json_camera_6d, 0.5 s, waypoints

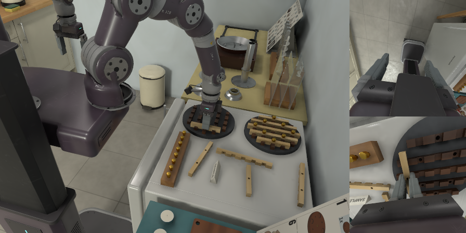R 125 32 1040, -4 81 58, 29 -55 78, 13. L -410 -260 1074, -3 79 62, 96 19 -19, 94. Base. Camera 704, 3 -79 -62
{"right": {"position": [0.125, 0.032, 1.040], "rotation": [-0.957, -0.198, 0.213, 0.289, -0.549, 0.784], "gripper": 0.013}, "left": {"position": [-0.410, -0.260, 1.074], "rotation": [0.269, -0.589, 0.762, 0.963, 0.190, -0.193], "gripper": 0.094}, "base": [0.000, 0.000, 0.000]}

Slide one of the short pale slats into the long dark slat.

{"right": {"position": [0.125, 0.034, 1.040], "rotation": [-0.957, -0.196, 0.214, 0.290, -0.586, 0.756], "gripper": 0.000}, "left": {"position": [-0.410, -0.260, 1.074], "rotation": [0.269, -0.588, 0.763, 0.963, 0.190, -0.194], "gripper": 0.094}, "base": [0.000, 0.000, 0.000]}
